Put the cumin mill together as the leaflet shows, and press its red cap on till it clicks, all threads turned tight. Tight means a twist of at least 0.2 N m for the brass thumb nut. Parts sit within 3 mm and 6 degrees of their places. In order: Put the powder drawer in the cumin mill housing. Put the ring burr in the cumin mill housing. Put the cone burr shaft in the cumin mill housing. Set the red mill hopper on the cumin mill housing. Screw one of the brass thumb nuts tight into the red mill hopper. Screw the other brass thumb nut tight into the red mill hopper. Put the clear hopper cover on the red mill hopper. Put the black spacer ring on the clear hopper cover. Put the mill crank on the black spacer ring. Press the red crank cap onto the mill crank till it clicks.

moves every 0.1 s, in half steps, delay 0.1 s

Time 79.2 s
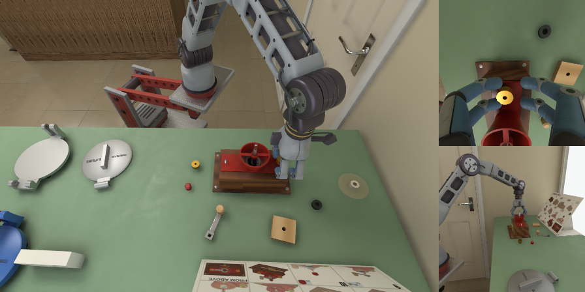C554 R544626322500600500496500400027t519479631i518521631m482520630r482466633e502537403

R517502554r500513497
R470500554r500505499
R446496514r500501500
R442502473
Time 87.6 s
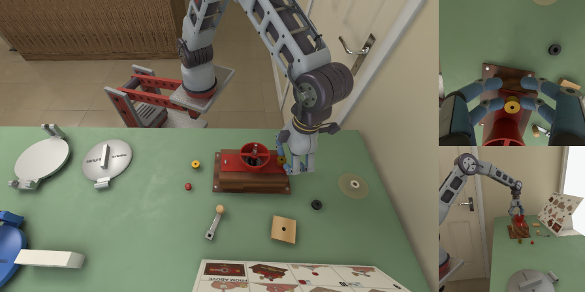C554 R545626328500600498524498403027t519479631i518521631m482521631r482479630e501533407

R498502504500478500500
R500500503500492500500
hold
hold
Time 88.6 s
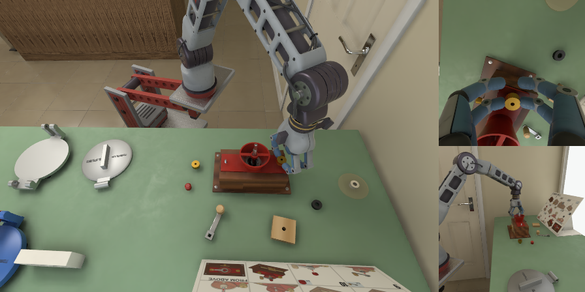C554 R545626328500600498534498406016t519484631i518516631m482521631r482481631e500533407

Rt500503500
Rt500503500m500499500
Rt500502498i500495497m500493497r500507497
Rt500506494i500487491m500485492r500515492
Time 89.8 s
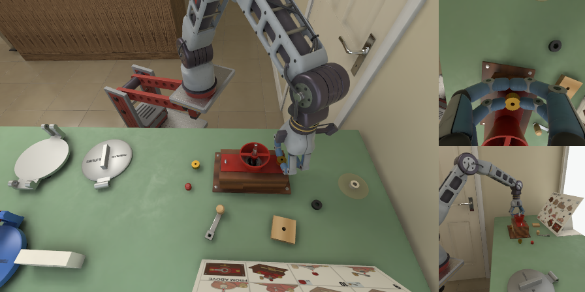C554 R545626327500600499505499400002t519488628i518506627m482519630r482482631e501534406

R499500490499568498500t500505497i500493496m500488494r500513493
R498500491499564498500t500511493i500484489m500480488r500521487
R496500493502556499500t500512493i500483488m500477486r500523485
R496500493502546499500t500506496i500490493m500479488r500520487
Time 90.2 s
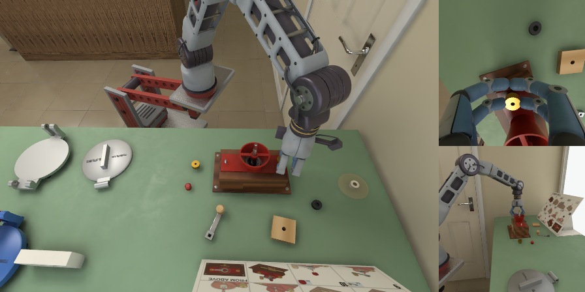C554 R545626325500600499458499409000t519491626i518503625m482519630r482483630e501535404

R498500494500534500500t500502500i500496497m500485492r500515492
R497498497499524498500t500498502i500501501m500491497r500509496
R499500498500514500500t500493503i500507503m500498499r500502499
Rt500494503i500508503m500499499r500501499
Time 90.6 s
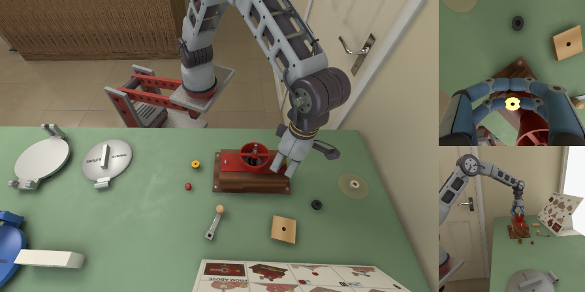C554 R544626324501600499439500421000t519490627i518504626m482519630r482483630e501535404

Rt500498501i500503501m500495498r500505497
Rt500506497i500492496m500487494r500514493
R500500500t500512493i500483489m500479488r500521487
Rt500512493i500483488m500477486r500523486
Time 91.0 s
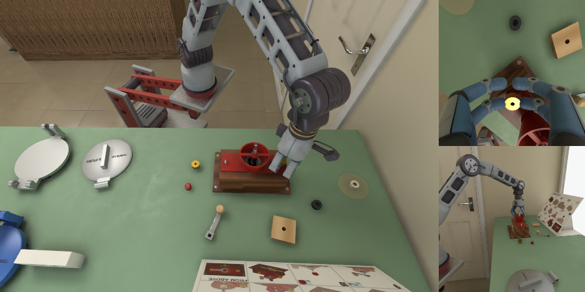C554 R544626324500600499438500421000t519489627i518504626m482519630r482483630e501535404

Rt500508496i500488492
Rt500503499i500493496m500483491r500517491
Rt500499501i500499499m500489495r500512495
R500498500500506500500t500495502i500505502m500495498r500505498
R497500497499520498500t500493503i500508503m500499499r500502499
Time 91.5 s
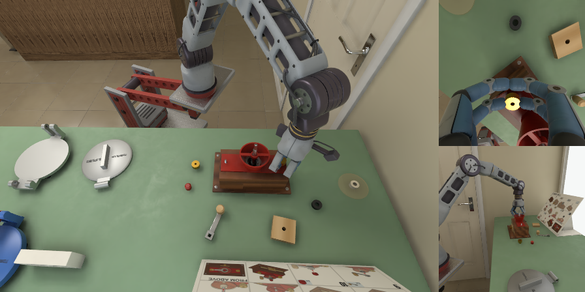C554 R544626324500600499437500422000t519489627i518504626m482519630r482483630e501535404

R497500497499526498500t500496502i500506503m500497499r500503499
R499500498500518500500t500504498i500495497m500488495r500512494
Rt500511493i500485490m500480489r500520488
R500500500t500513492i500482487m500476486r500523485
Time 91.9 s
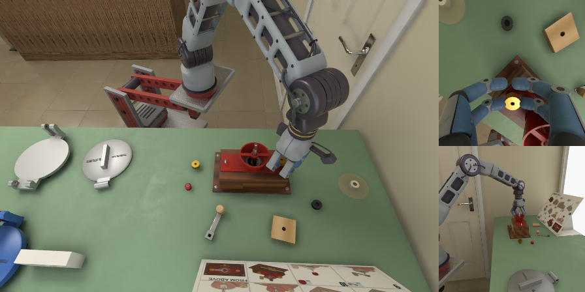C554 R544626323501600499428500431000t519490626i518503625m482519630r482483630e501535404

Rt500507496i500489493m500478487r500522487
Rt499503500i500494497m500483492r500517491
Rt499499501i500499500m500489495r500511495
Rt500495503i500506502m500496498r500505498
Rt500493503i500508503m500498499r500503499
R500500500500502500500t500490503i500513504m500501500r500498500
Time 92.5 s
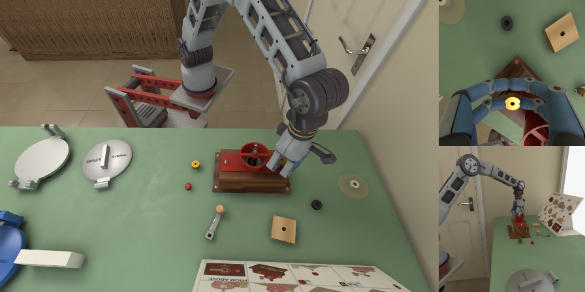C554 R544626323501600499428500430002t518488628i518506627m482520630r482482630e500535404

Rt500486503i500519503m500506500r500492500
Rt500487501i500519502m500508500r500489500
Rm500508501
Rt500496500
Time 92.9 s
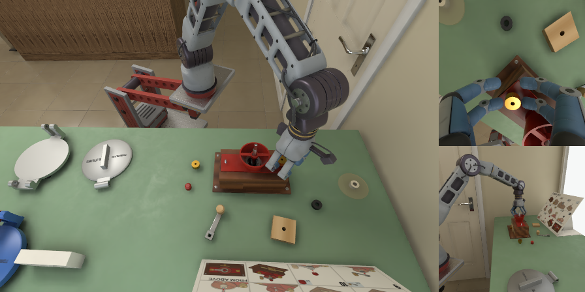C554 R544626323501600499428500431037t518473631i518525630m482526630r482474630e500535404

Rt500499500i500502500m500502500
hold
hold
R500476500
R497450500500496500500
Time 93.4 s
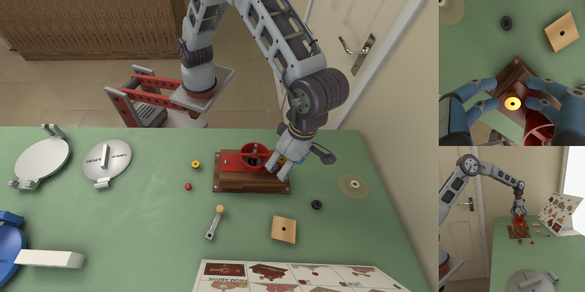C554 R544626323501600499428500431043t518471631i518529631m482529630r482471630e500535404

R485426505500484500500
R467416507501470502500
R435418514501448502500
R411438516501430502500
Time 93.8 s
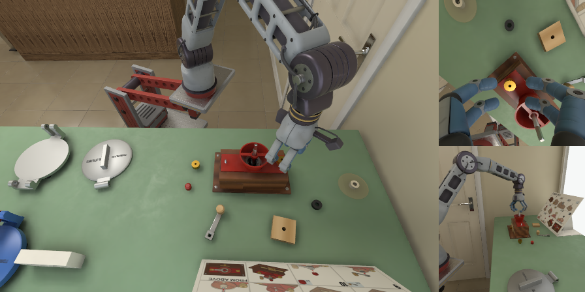C554 R539610324501600499440500420043t518471631i518529631m482529630r482471630e495530409

R391466517501422502500
R382494517501420502500
R380516516501420502500
R382532517501420502500
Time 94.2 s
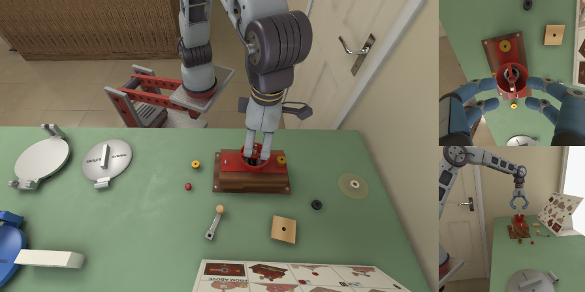C554 R516605328501600499492499400043t518471631i518529631m482529630r482471630e484523417

R387544513501420502500
R391552512501420502500
R397562512500420503500
R404572511500422503500
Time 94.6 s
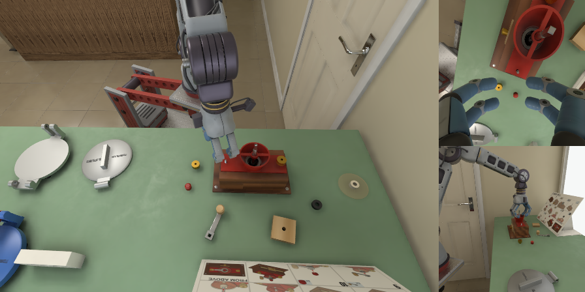C554 R492615331501600500549500413043t518471631i518529631m482529630r482471630e476521419

R417580508501436502500
R436582505501454502500
R460566503501476502500
R483546502
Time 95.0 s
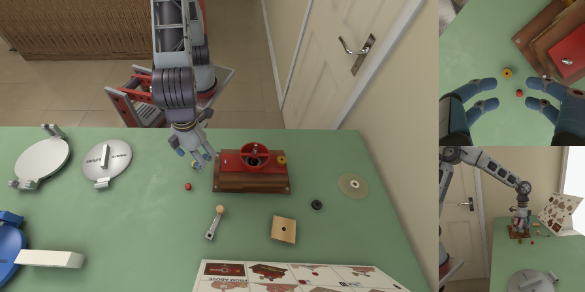C554 R476631332500600500580500440043t518471631i518529631m482529630r482471630e471523415

R494526500
R500512500
R500504500
R500502500
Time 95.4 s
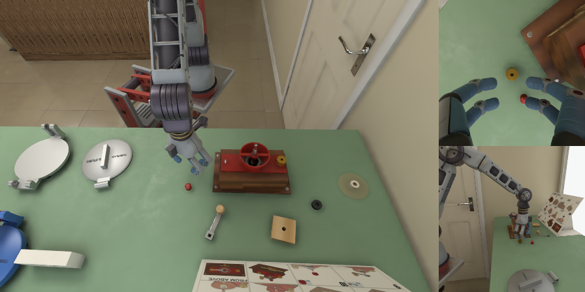C554 R475636332500600500580501440043t518471631i518529631m482529630r482471630e471524413

hold
hold
hold
R500516500t500503500i500497500m500497500r500503500
R500532497t500504499i500496499m500496499r500504499
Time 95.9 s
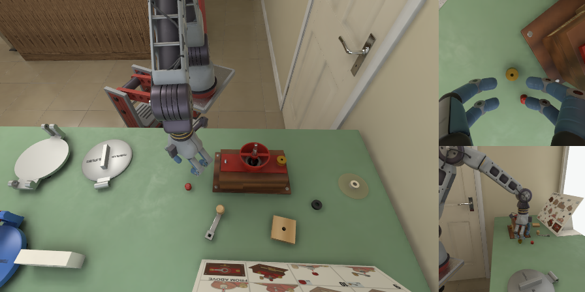C554 R474637332500600500580501440041t518471631i518529631m482529630r482471630e471524412

R500542497t500502500i500499500m500499500r500501500
R500540500t500501500i500498500m500498500r500502500
R500534500t500504499i500492498m500493498r500507498
R500524500t500499500i500499500m500499500r500501500
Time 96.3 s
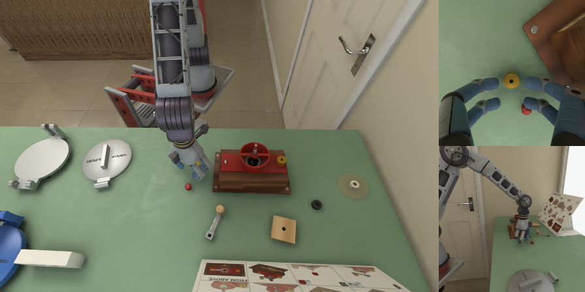C554 R474646332499600501580501440034t518475630i518525630m482525630r482475630e471527408

R500512500t500499501r500499501
hold
R500500500m500502501
hold
Rt500503499i500499500m500499500r500502500
Rt500506499i500495500m500495500r500505500
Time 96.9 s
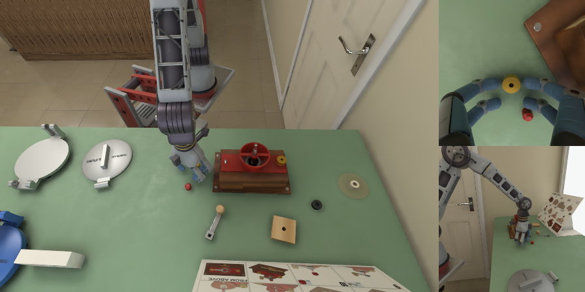C554 R474647332499600500580501440035t518474631i518525630m482526631r482475631e471527407

Ri500492500m500491500r500509500
Ri500495500m500495500r500505500
Rt500502500i500495500m500495500r500505500
Rt500497500i500499500m500499500r500501500
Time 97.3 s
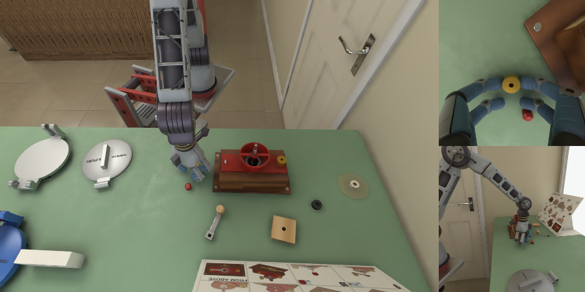C554 R474647332499600500580501440024t518480630i518519631m482518630r482482631e471527407

Rt500503498i500491496m500491496r500509496
Rt500510494i500482490m500483490r500517490
Rt500515491i500477485m500478485r500522485
Rt500514492i500479487m500486491r500515491
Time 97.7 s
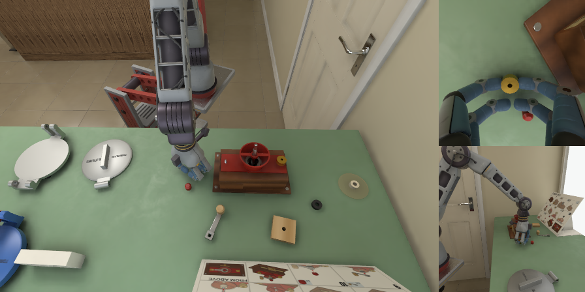C554 R474647332499600500580501440020t518480629i518516629m482506624r482494624e471527407

R500498500t500515494i500479489m500489497r500511496
R500488500t500511496i500484493m500495500r500506499
R500478500t500506498i500489496m500500502r500500501
R500470500t500503499i500492497m500503502r500497502
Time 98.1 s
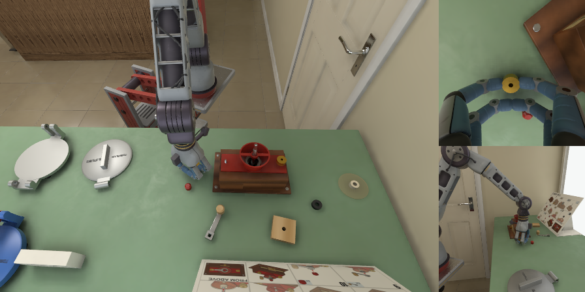C554 R474645332499600500580501440020t518481630i518517631m482506626r482494627e471527409

R500470500i500494497m500505502r500496502
R500480500t500503499m500504502
Ri500495498
Rt500503499r500498501
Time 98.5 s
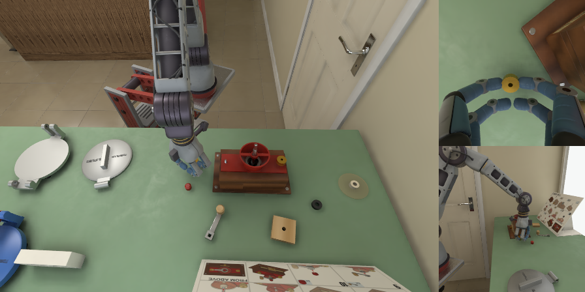C554 R474641332499600500580501440021t518480631i518517631m482511629r482490628e471525411

Rm500501501
R502496499t500503499i500496498m500502501r500498501
R509480498499502498500
R522458495499506498500
R539440487498510501500t500504498i500495498m500499500
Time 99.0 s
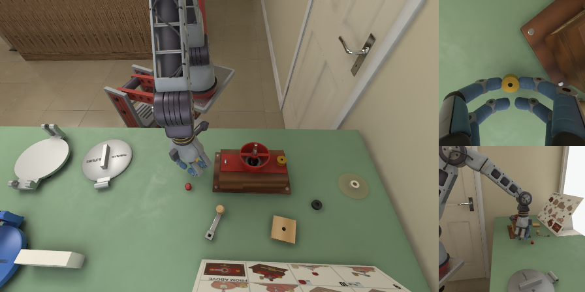C554 R476638332500600500580500439022t518479631i518517631m482512630r482489629e472524412

R555432484500514500500i500494497m500498499r500501499
R565430481499516498500r500502499
R570436480499516498500t500504498i500493497
R567452480499514498500t500505498m500499499r500502499
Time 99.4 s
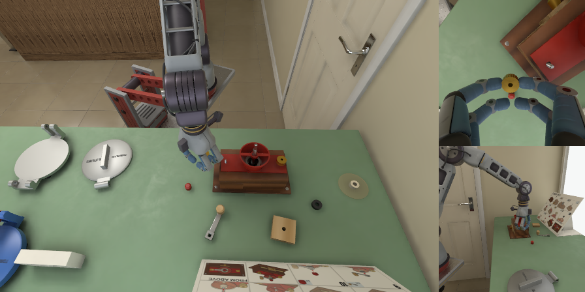C554 R488624328500600499573499432021t518480631i518517631m482511629r482489629e476523415

R558472482500512500500
R538496489
R519516494t500504498
R506516498499500498500
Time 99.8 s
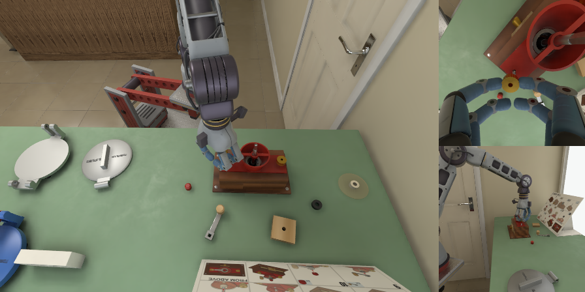C554 R498620325500600499568500427021t518480631i518517631m482510628r482491628e480525413

R502510499i500494498m500500501r500499501
R500504500
Rm500501501
Rt500503498i500495497r500499500
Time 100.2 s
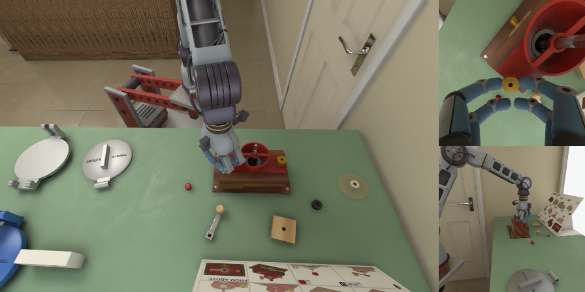C554 R499622325500600498568499427021t518480631i518517631m482510629r482490629e480525412

Rm500501500
R500500500i500495498r500498501
Rr500499501
Ri500494498m500499500r500501500
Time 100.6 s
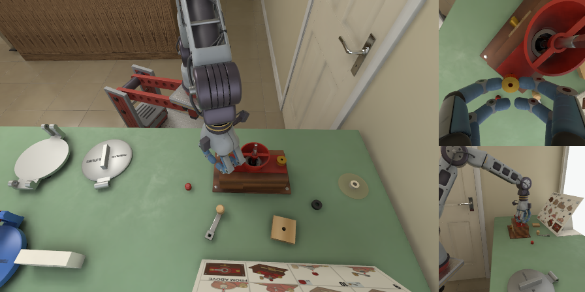C554 R499622325500600498568499427022t518480631i518517631m482511629r482489629e480525412

Rt500504498i500493497m500499499r500502499
hold
R502506499503500500500
R500514497
R500520497503500500500
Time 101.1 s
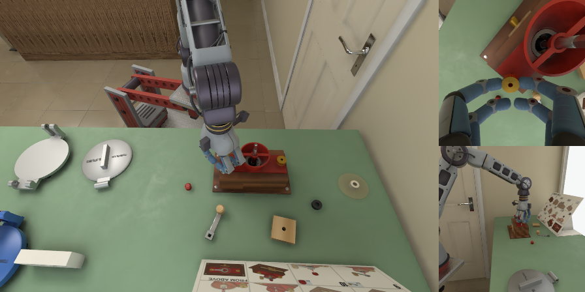C554 R499623325500600500568500427021t518480631i518517631m482510628r482490629e480526411

R500520500502504499500
R498514501500516500500t500503499i499494497m500501501r500499500
R497504503500532500500i499495498
R495500507500558500500i499495498
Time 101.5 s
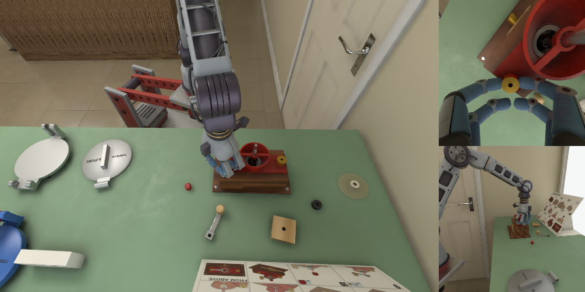C554 R499626325500600500562500422021t518480631i518517631m482511629r482490629e480526410

R494500511500578500500i499495498
R495500512500586500500i499495498
R496502511500580500500
R499502508500552500500
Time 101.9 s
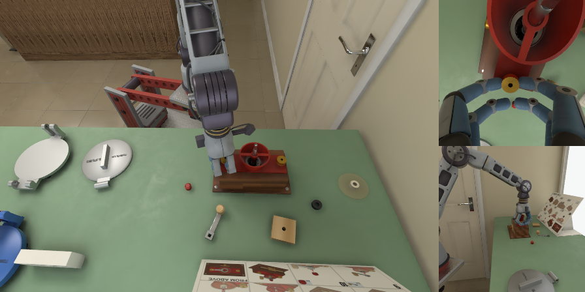C554 R497626327501600500512500401022t518479631i518517631m482511629r482490629e479525412

R500500503i499494498
Rt501504499i499494497m500499500
Ri499493497r500501500
Rt500503499i499495498
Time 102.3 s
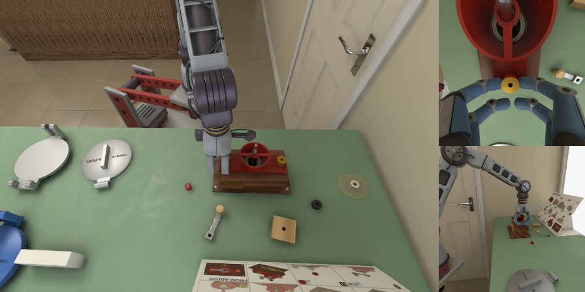C554 R497626328501600500496500400021t518480631i518517631m482511629r482490629e479525412

Rt500501500i500498500r500501500
R500502500500502500500t500499500i500501500m500501500r500499500
Rt500499500m500502500r500498500
R503502500500500500500t500499500i500501500
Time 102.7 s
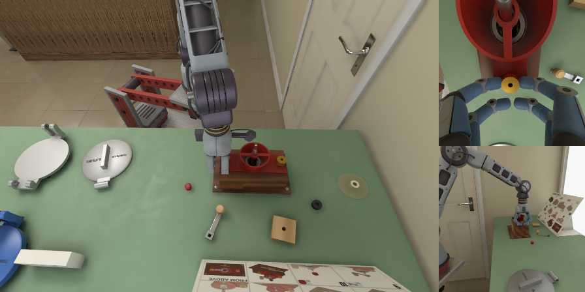C554 R497626328501600500496500400024t519478631i518518631m482511629r482490629e479525412

R523502502t500499500i500501500m500502500r500498500
R538502507t500497499i500503500m500504500r500496500
R511500528i500504499m500506500r500494500
R470500542t500499500m500508501r500492501
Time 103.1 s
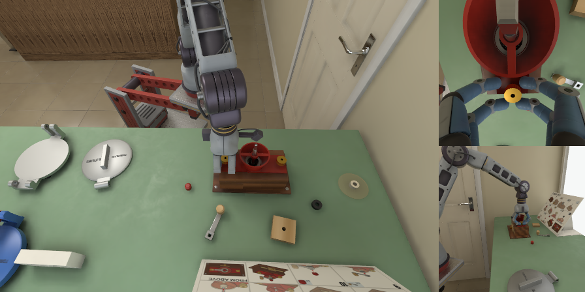C554 R501627330500600500496500400029t519476630i518521631m482515629r482486629e481524414

R447498512500500500500t500502500i500501500m500506501
R442502473i500491498
R481504448i500485496m500501500
R527502445i500494498r500499501
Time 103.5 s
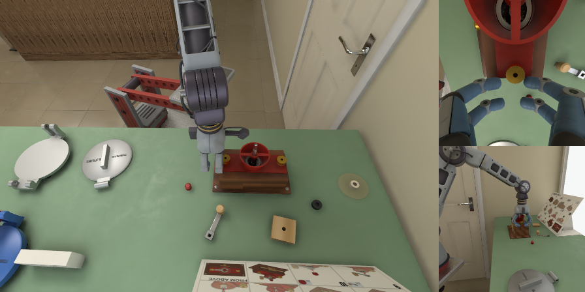C554 R493626326501600501496501400029t519477630i518522631m482521630r482480629e478525411

R554502486i500499500r500499501
R556500526t500508499m500501501
R517500551t500512497
R472500553t500504499i500501500
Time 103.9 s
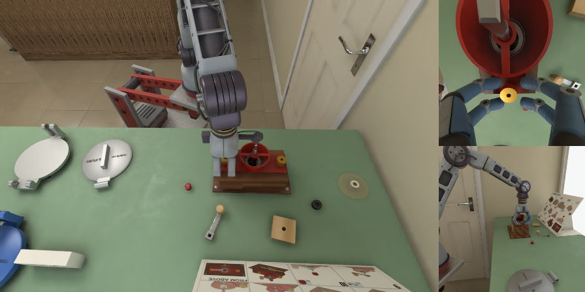C554 R501627330500600500497500400026t518478631i518521631m482521631r482479630e481525413

R446498514t500501500
R444502474t500499500i500492497
R481502448i500486496
R528500447t500499500i500494498
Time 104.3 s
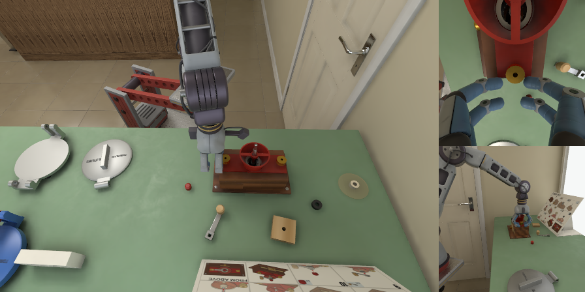C554 R493626326501600501496501400027t518479630i518522630m482521631r482479630e478525411

R554502486i500499500
R559504523t500508498
R517500551t500512497
R470500554t500504499
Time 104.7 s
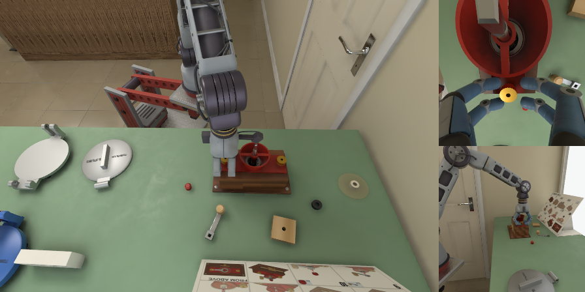C554 R501627330500600501497501400026t518479630i518521630m482521631r482479630e481525413

R446500514t501500500
R444502474t500498500
R481502448i500486496
R528500447i500495498
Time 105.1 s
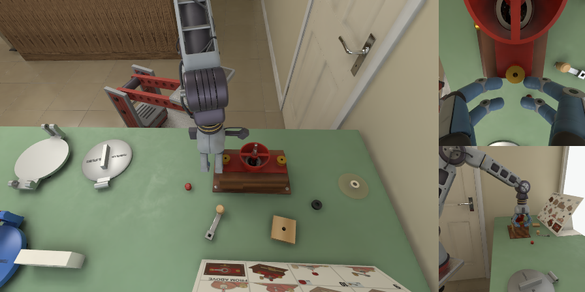C554 R493626326501600501496501400028t518478630i518522631m482521631r482479630e478525411

R554502486i500499500
R561504524t500508499
R517500551t500512497
R472500553t500504499r500499500
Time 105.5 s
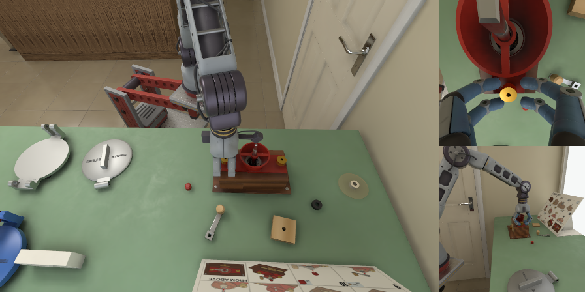C554 R501627330500600501497501400026t518479631i518521631m482521631r482479630e481525413

R446498514t501500500
R444502474t500499500
R481504448i500486496
R528502447i500495498
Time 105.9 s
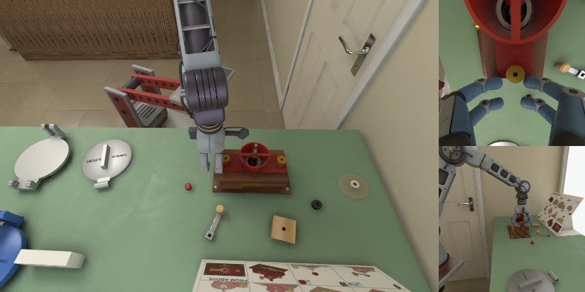C554 R493626326501600501496501400027t518479630i518522631m482521631r482478630e478525411

R554500486i500499499
R559502526i500501500
R519500550t501512497
R472500553t500504499
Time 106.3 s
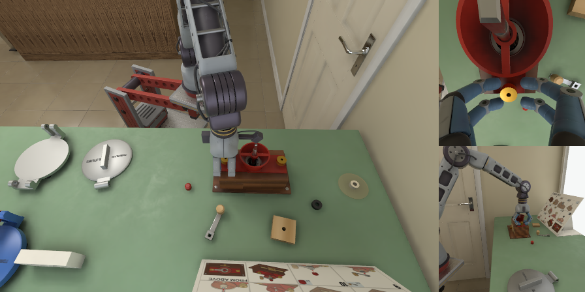C554 R501627330500600501497501400027t518479630i518521630m482521631r482478630e481525413

R446498514t501500500
R444502474t500499500i500492498
R481502448t500499500i500486496
R528500447i500494499
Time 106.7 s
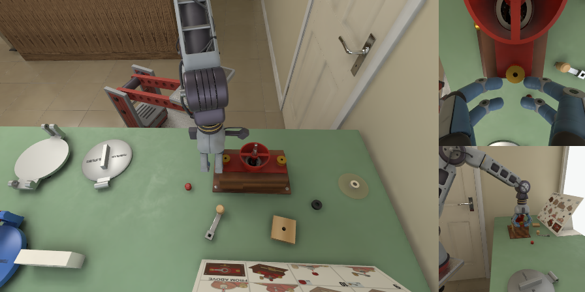C554 R493626326501600501496501400027t519479630i518522630m482521631r482478630e478525411

R554502486i500499500
R561504524
R517500551t500512497
R472500553t500504499
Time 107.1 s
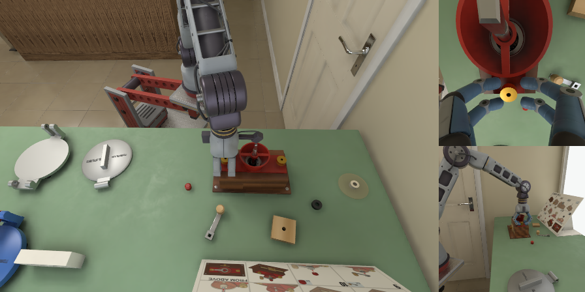C554 R501627330500600501497501400026t518479630i518521630m482521631r482478630e481525413

R446500514t500501500
R442502473t500498500
R481504448i500486496
R528500447i500494498
